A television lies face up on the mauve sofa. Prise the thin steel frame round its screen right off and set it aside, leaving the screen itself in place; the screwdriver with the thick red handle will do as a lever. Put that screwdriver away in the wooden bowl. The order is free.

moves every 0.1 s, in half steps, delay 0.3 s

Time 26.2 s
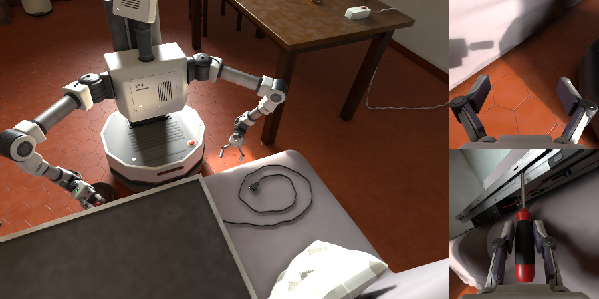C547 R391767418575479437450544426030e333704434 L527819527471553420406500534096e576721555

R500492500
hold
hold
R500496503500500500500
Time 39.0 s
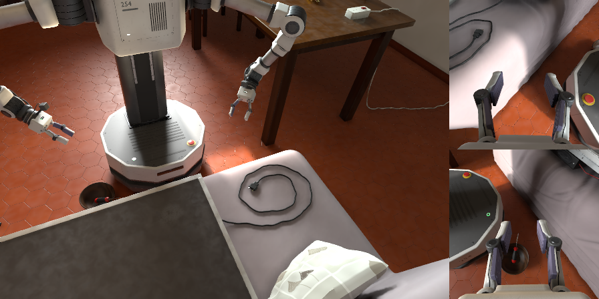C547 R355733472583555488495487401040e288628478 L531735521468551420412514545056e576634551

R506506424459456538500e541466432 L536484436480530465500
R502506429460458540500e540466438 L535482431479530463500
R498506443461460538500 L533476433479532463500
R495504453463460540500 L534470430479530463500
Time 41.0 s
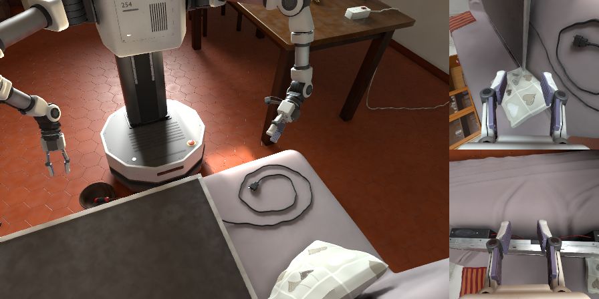C547 R360737433511585448591513539040e333621434 L558701457451552430544584531052e564602524

R508510440450450524500 L498418458479528463500
R507510438450452524500 L497418464479526463500
R506508439450452524500 L492416468480526462500
R507506441449452525500 L489412473479528461500
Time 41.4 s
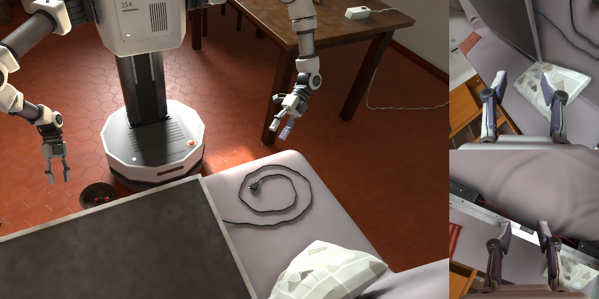C547 R362739423520567429567544560040e343631431 L559685447452555432570571508052e560591523

R506506444449454525500 L487412477482528461500
R509504450449454525500 L486414483482526461500
R510502454449454525500 L484414487482526461500
R510500458450456524500 L481414495482528461500
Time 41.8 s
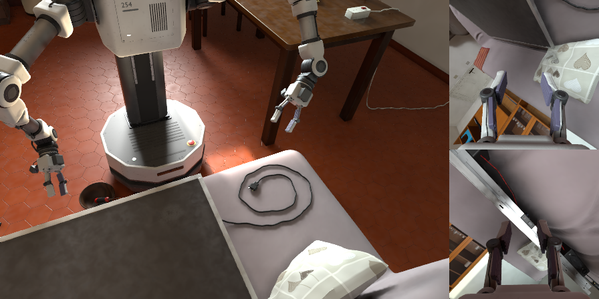C547 R364741411537545419537573557040e347642431 L558668440454559433586549485052e554579523

R511500463453458525500 L479412499482530461500
R514500463462466520500 L477416503483528462500
R515500465474478513500 L478424507485526466500
R514500469485490507500 L482442509489520473500
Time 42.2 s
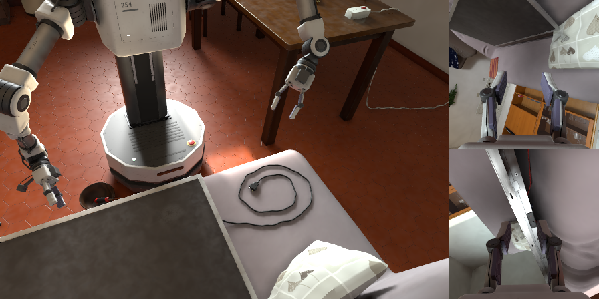C547 R367742401558524422508594534040e349653434 L555651437459563434591521464052e547567526

R510502477 L486460508492514481500
R506500488 L494480505495508491500
R503498495
L501498502500500500500
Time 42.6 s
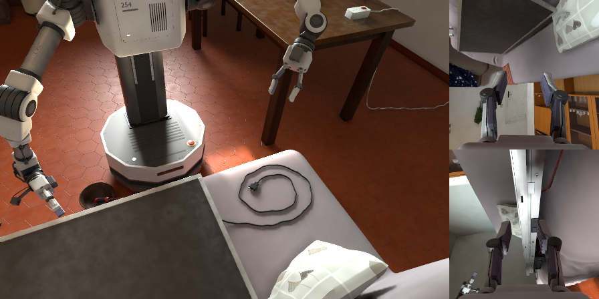C547 R370743395570515430494599515040e351658436 L550636438463566434585495447052e541556532

hold
R498498501500500500500
hold
L500498503
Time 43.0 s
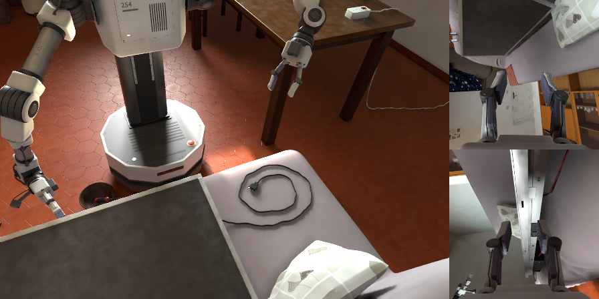C547 R371743393569515429493599514040e352659436 L549634438464566434583490444052e539554533

hold
hold
hold
L501498504
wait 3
R502498499
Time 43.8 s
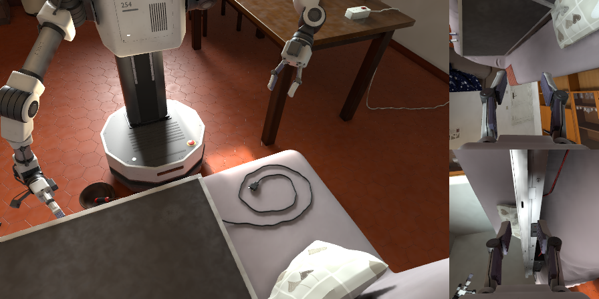C547 R371743393569515429493599514040e352659436 L549634438464566435583490445053e539554533

R503496495
R505496493
R505496491
R505498491
R505496491
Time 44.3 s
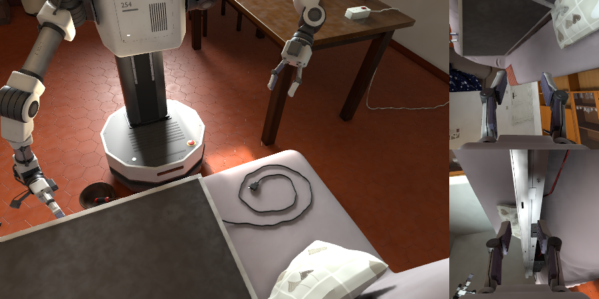C547 R371743392569515429493599514040e352659436 L549634438464566434583490445052e540554533

R504496492
R505496491
R505498491
R505498491
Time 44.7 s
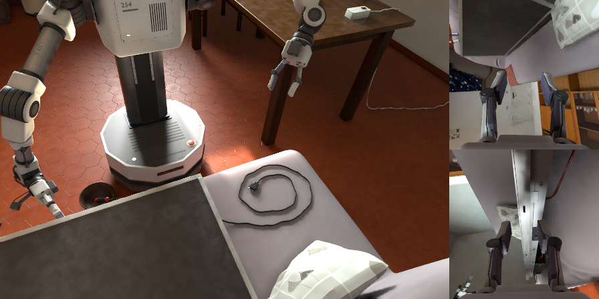C547 R372743390569515430493599514040e353659435 L549634438464566434583490445052e540554533

R504496492
R505496491
R505496491
R500498503
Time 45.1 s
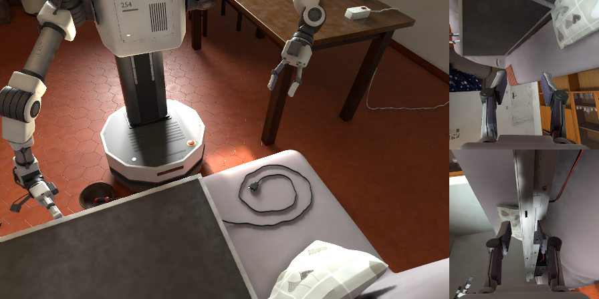C547 R373743388569515429493599514040e354659435 L549634438464566434583490445052e539554533

R500498503
hold
L500498503
hold
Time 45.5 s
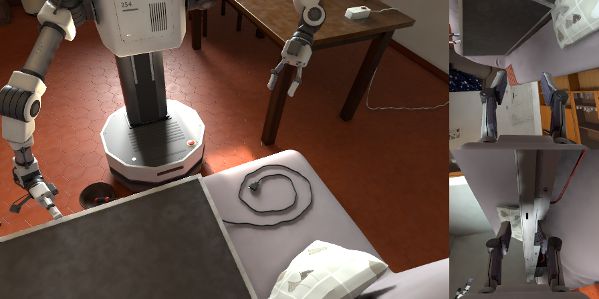C547 R373742387569515429493599515040e354658435 L549633438464566434583490445053e539554533

hold
R498496504
R498496507
R498496507
hold
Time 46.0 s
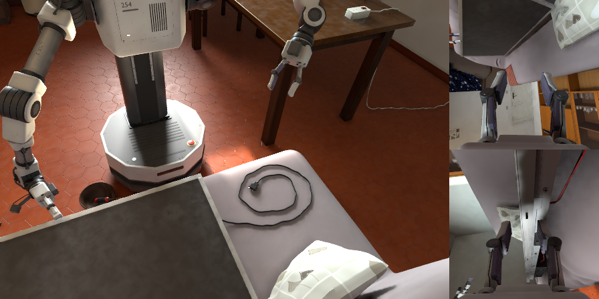C547 R373743388569515429493599514040e354659435 L549634438464566434583490445053e540554533

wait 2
R501496502
R500492500
R500488500
R500486500
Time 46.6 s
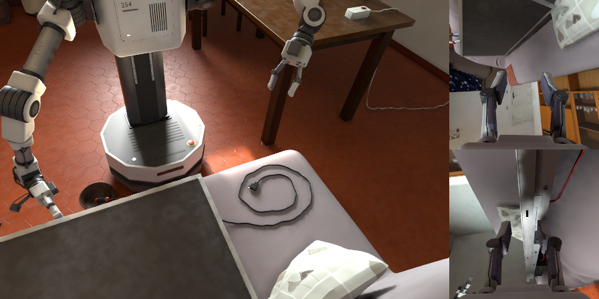C547 R373742388569515429493599514040e353658435 L549634438464566434583490445052e539554533

R500486500
R502486499
R502486499
R502486499
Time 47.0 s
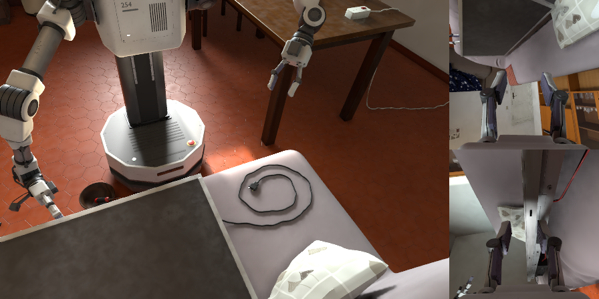C547 R373741388569515429493599514040e353656435 L549634438464566434583490445053e540554533

R500488500
hold
hold
hold
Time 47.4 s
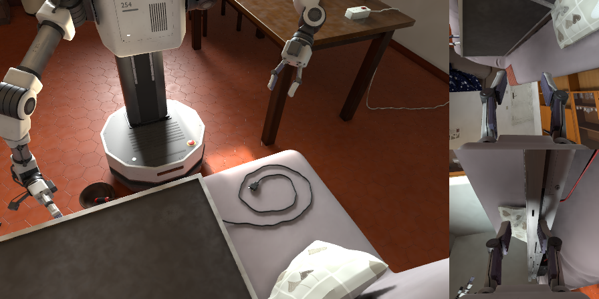C547 R373739388569515429493599514041e352654434 L549634438464566435583490445053e540554533

R501490502499500498500
R503480500495500497500
R502472499484500492500
R502470499473500488500
R502476499466500486500
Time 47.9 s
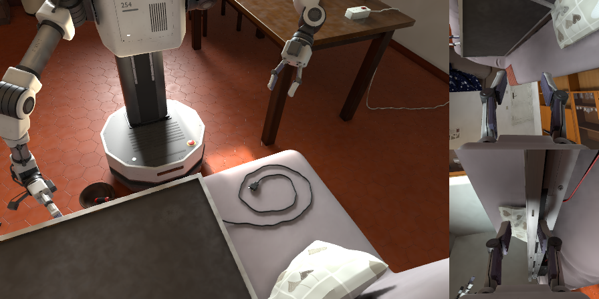C547 R373738388569515429493599514041e352653433 L549634438464566435583490445052e539554533

R502484499464500483500
R502490499465500482500
R505490496469500484500
R510488487480500491500
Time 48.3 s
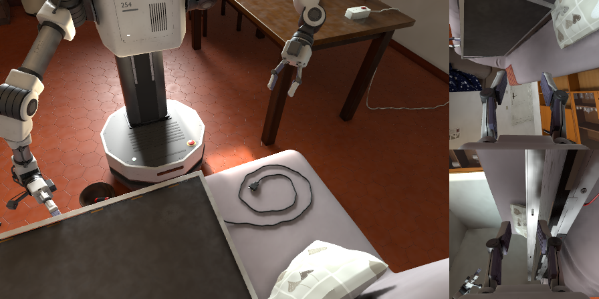C547 R373733387570499428500600499041e353657435 L549634438464566434583490445053e539554533

R513484477488500494500
R515484470493502498500
R514486473496502498488
R511490478
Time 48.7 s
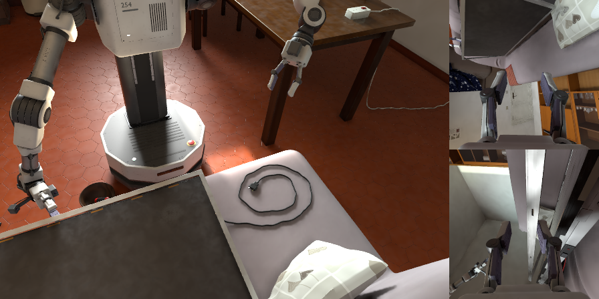C547 R374731385569477432511597478041e357670441 L549634438464566435583490445053e539554533

R507496487499500498475
R504504492
R503506498500500500492
R502504499
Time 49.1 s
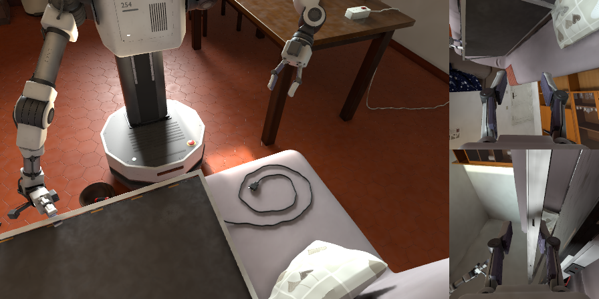C547 R377729380568474432512596476030e359670441 L549634438464566435583490445052e539554533

R503502500500500500493
R502500499500500500493
R502498499501500502493
hold
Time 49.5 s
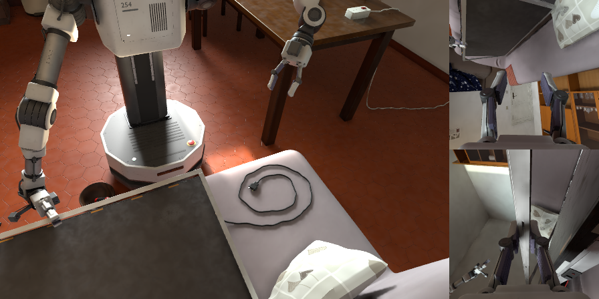C547 R377730379569474432512596475014e359673442 L549634438464566434583490445053e539554533

R501498502
hold
hold
hold
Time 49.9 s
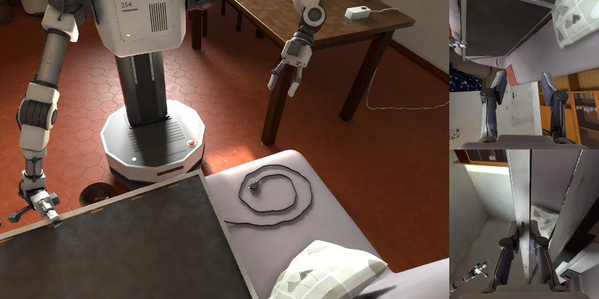C547 R377731379569473432512596475014e359674443 L549634438464566434583490445053e540554533

R503480495
R506458488
R511432478504500502500
R516418472505500503500
R520410464507500505500
R522408460507498505500
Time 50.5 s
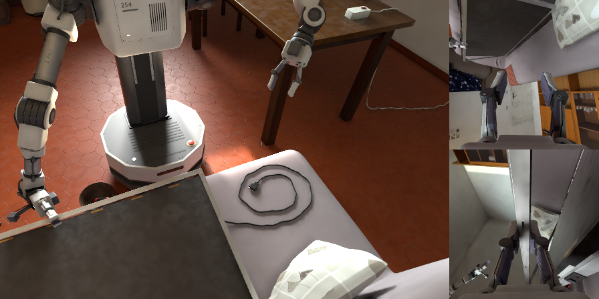C547 R378728377568474432512596476014e359669440 L549634438464566434583490445052e540554533

R522410454509498505500
R525414452511498507500
R527418448512498508500
R529420446513498507500
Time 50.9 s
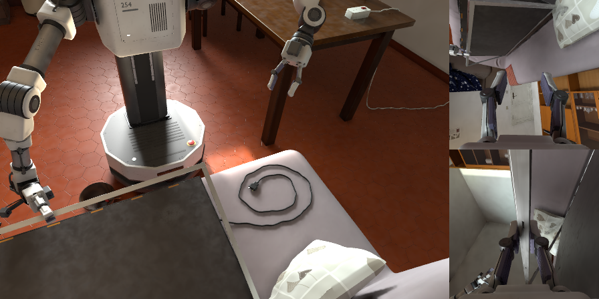C547 R381711371568479430510598480013e357648431 L549634438464566434583490445053e539554533

R529420446515498509500
R529420446515500509500
R529422444516500508500
R531424442516500508500
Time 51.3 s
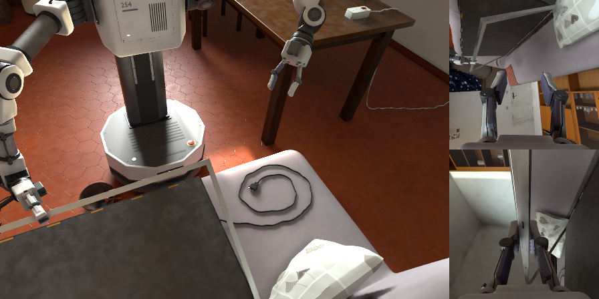C547 R385696361570488429506599489013e353629427 L549634438464566434583490445053e540554533

R531426442516500508500
R531428440515500509500
R534430437513500507500
R535434434515500506500
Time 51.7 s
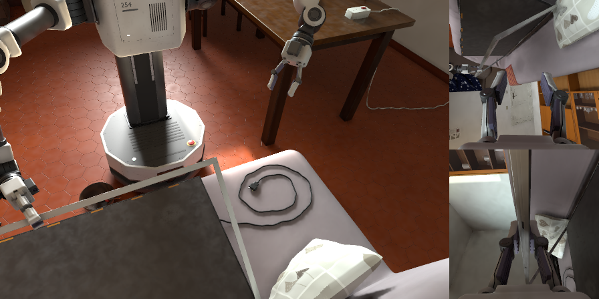C547 R391681349570502429500600502013e351612428 L549634438464566434583490445053e540554533

R536436433515502506500
R536438433513502507500
R536440430513502507500
R536444430513502507500
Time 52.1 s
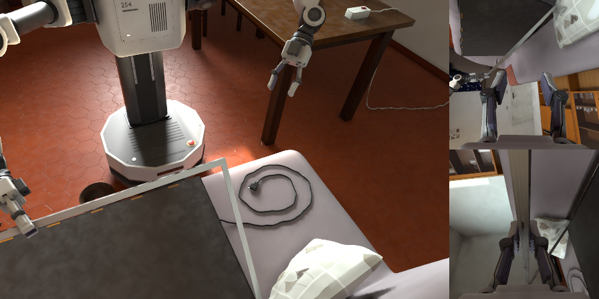C547 R397668337570515430493599514013e355602429 L549634438464566434583490445053e539554533

R537446437509502505500
R540448448502500503500
R542448472495500504500
R545444495492500506500
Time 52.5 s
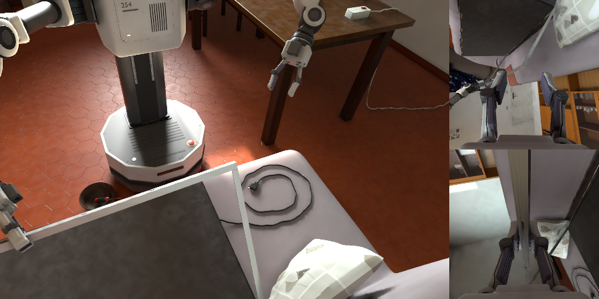C547 R404657323569528433487596526013e364601427 L549634438464566434583490445053e539554533

R548442515491502507500
R547442527492502509500
R546446535493502508500
R542450540495502507500
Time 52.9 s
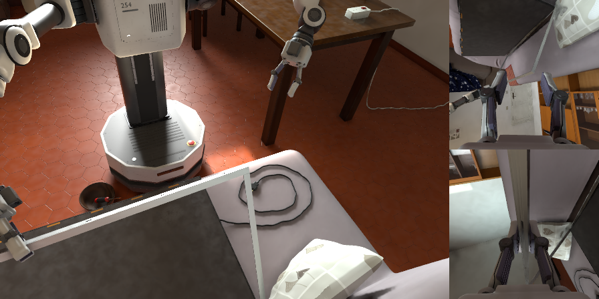C547 R411648316567532433483595528013e371603427 L549634438464567435583490445052e539554534

R539456549497504505500
R535460554497508502500
R528468557498510501500
R519476556500510500500
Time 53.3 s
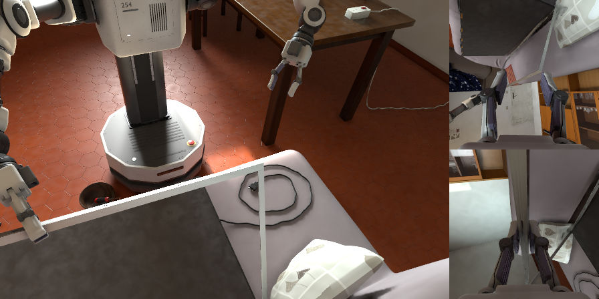C547 R420638322563534430477594525013e374587431 L549634438464566435583490445052e540554534

R510482548500510497500
R504480540499508496500
R501484524501504494500
hold
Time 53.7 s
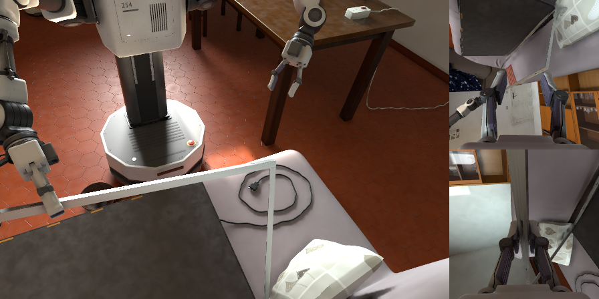C547 R426632333556536425475593526013e376570440 L550634438464566435583490445052e539554534

hold
R497496502
R498496504
hold
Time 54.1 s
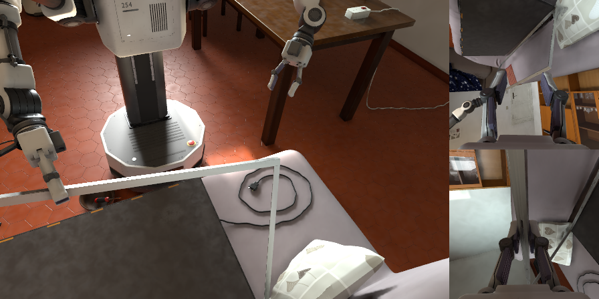C547 R426631337553537424475593527013e376567441 L549634438464566434583490445053e539554534

R499492506
R498488504
R498484504
R499482506
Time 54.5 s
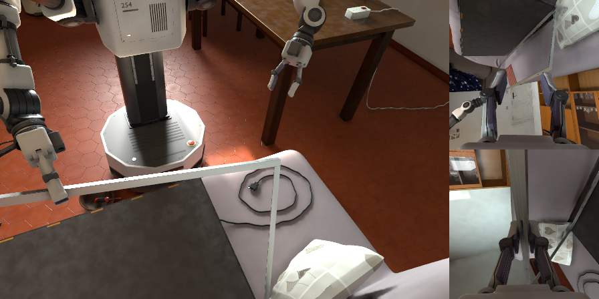C547 R426631336553537424476593527013e375568441 L549634438464566435583490445052e539554534

R499480506
R498482504
R498482504
R497482505
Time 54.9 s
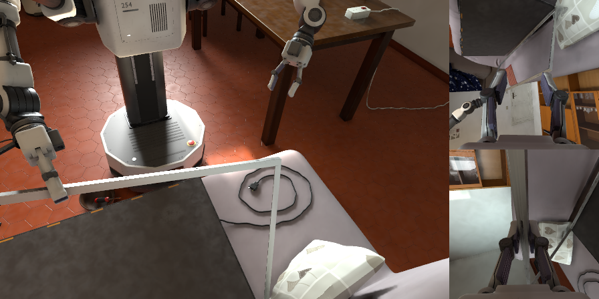C547 R426629337554537424475593528013e375567442 L549634438464566435583490445052e540554534

R497482505
R497482505
R498484504
R501484504
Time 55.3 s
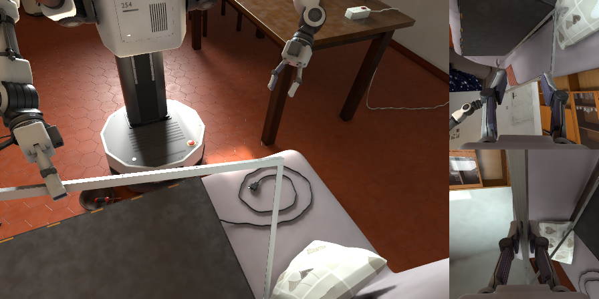C547 R426627337554537424476593528013e375566443 L549634438464566435583490445052e539554534

R501484504
R500484503
R498484504
R498484504
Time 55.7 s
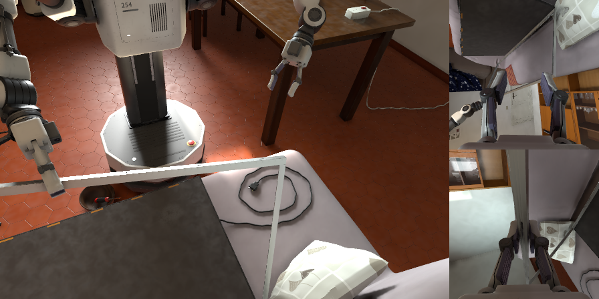C547 R426625337554537424476593528013e374564444 L549634438464566435583490445052e539554534

R498486501
R498490501
hold
hold
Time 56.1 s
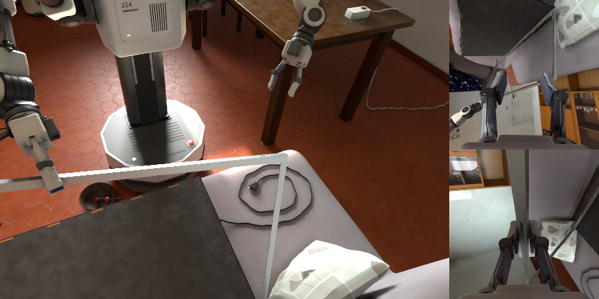C547 R426622337554537424477593528014e374563444 L549634438464566434583490445052e540554534

hold
hold
R500492503
hold
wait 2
